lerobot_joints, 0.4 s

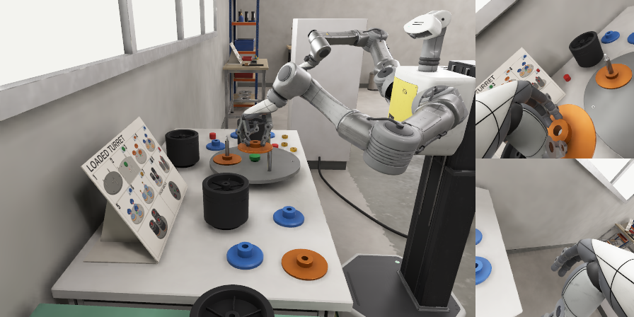R joints 57 116 -46 120 -101 81 -101, 443 -506 236, 0 0 -100, 63 -78 0, 72, tips 11 7 134, 26 95 135, 7 94 135, -11 43 71. L joints 62 66 -45 120 62 -82 54, 656 245 204, 1 1 -100, -99 17 0, 31, tips 15 -26 134, 27 -74 135, 6 -73 135, -11 -46 60. Torso joints 668. Base. Camera 645 1282 568, 6 -92 -38, -100 -6 0
{"right_j1.pos": 57.1, "right_j2.pos": 116.5, "right_j3.pos": -46.4, "right_j4.pos": 120.1, "right_j5.pos": -100.6, "right_j6.pos": 81.2, "right_j7.pos": -101.5, "right_grip.pos": 69, "right_thumb_x.pos": 11.4, "right_thumb_y.pos": 6.8, "right_thumb_z.pos": 133.9, "right_index_x.pos": 25.7, "right_index_y.pos": 95.2, "right_index_z.pos": 135.1, "right_middle_x.pos": 7.1, "right_middle_y.pos": 94.3, "right_middle_z.pos": 135.2, "right_ring_x.pos": -10.6, "right_ring_y.pos": 43.3, "right_ring_z.pos": 71.4, "left_j1.pos": 62.3, "left_j2.pos": 65.6, "left_j3.pos": -44.5, "left_j4.pos": 119.8, "left_j5.pos": 62.2, "left_j6.pos": -82.4, "left_j7.pos": 54.4, "left_grip.pos": 29, "left_thumb_x.pos": 14.6, "left_thumb_y.pos": -26.5, "left_thumb_z.pos": 133.7, "left_index_x.pos": 26.8, "left_index_y.pos": -73.8, "left_index_z.pos": 135.4, "left_middle_x.pos": 5.6, "left_middle_y.pos": -72.6, "left_middle_z.pos": 135.1, "left_ring_x.pos": -10.8, "left_ring_y.pos": -46.4, "left_ring_z.pos": 60.1, "t1.pos": 668.3, "forward.pos": 0.0, "left.pos": 0.0, "turn_left.pos": 0.0}

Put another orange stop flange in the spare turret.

{"right_j1.pos": 57.0, "right_j2.pos": 116.5, "right_j3.pos": -46.4, "right_j4.pos": 120.2, "right_j5.pos": -100.6, "right_j6.pos": 81.1, "right_j7.pos": -101.5, "right_grip.pos": 69, "right_thumb_x.pos": 11.5, "right_thumb_y.pos": 7.3, "right_thumb_z.pos": 133.8, "right_index_x.pos": 25.9, "right_index_y.pos": 95.4, "right_index_z.pos": 135.2, "right_middle_x.pos": 7.1, "right_middle_y.pos": 94.4, "right_middle_z.pos": 135.2, "right_ring_x.pos": -10.6, "right_ring_y.pos": 43.5, "right_ring_z.pos": 71.5, "left_j1.pos": 67.2, "left_j2.pos": 58.6, "left_j3.pos": -47.7, "left_j4.pos": 125.9, "left_j5.pos": 62.1, "left_j6.pos": -86.0, "left_j7.pos": 59.5, "left_grip.pos": 15, "left_thumb_x.pos": 18.5, "left_thumb_y.pos": -62.6, "left_thumb_z.pos": 119.9, "left_index_x.pos": 23.1, "left_index_y.pos": -53.3, "left_index_z.pos": 128.9, "left_middle_x.pos": 5.6, "left_middle_y.pos": -54.7, "left_middle_z.pos": 127.3, "left_ring_x.pos": -11.0, "left_ring_y.pos": -45.6, "left_ring_z.pos": 60.8, "t1.pos": 668.3, "forward.pos": 0.0, "left.pos": 0.0, "turn_left.pos": 0.0}
